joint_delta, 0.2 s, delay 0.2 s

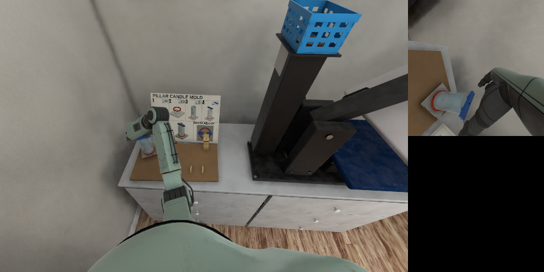R joints 9 32 91 36 -90 -94, 757 10 175, 57 -10 -81, 12 99 -4, 82, tips 19 -13 148, 19 125 148, 8 52 90, -14 48 79. Torso joints 597. Base. Camera 100 -35 814, 59 -29 -75, -44 -90 0

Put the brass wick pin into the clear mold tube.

R484508540448478608486t500508501i500485502m500500500r500500500 B500500500
